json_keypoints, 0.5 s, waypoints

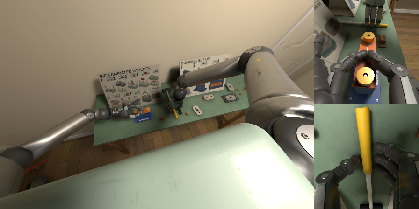R 464 -262 870, 4 0 -100, 3 100 0, 25, tips 0 -22 144, 23 21 146, 0 21 146, -23 21 146. L 483 -4 953, 2 -94 -34, -100 0 -4, 0, tips 0 8 144, 23 -78 145, 0 -5 146, -23 -87 141. Base. Head -16 58. Camera 121 -20 1600, 50 -15 -85, -28 -96 0
{"right": {"points": [458.7, -261.6, 989.7, 463.0, -284.7, 869.9, 464.4, -239.4, 869.7], "thumb": [0.0, -21.8, 144.1], "index": [23.0, 21.0, 146.0], "middle": [0.0, 21.2, 146.1], "ring": [-23.0, 20.8, 146.1]}, "left": {"points": [481.6, 109.1, 994.0, 473.4, -3.6, 952.5, 493.4, -3.6, 953.3], "thumb": [0.0, 7.9, 144.2], "index": [23.0, -78.1, 145.2], "middle": [0.0, -5.1, 146.4], "ring": [-23.0, -87.0, 141.4]}, "base": [0.0, 0.0, 0.000], "head": [-0.286, 1.021]}

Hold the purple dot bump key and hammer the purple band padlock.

{"right": {"points": [458.0, -261.8, 987.8, 463.2, -280.0, 867.9, 464.4, -243.9, 868.0], "thumb": [0.0, -17.3, 145.1], "index": [23.0, 15.8, 146.4], "middle": [0.0, 16.0, 146.9], "ring": [-23.0, 16.6, 146.8]}, "left": {"points": [481.3, 109.3, 994.2, 473.1, -3.5, 952.8, 493.1, -3.4, 953.5], "thumb": [0.0, -13.1, 132.2], "index": [23.0, -78.5, 145.1], "middle": [0.0, 27.0, 124.8], "ring": [-23.0, -89.4, 139.5]}, "base": [-0.1, 0.0, 0.000], "head": [-0.284, 1.019]}
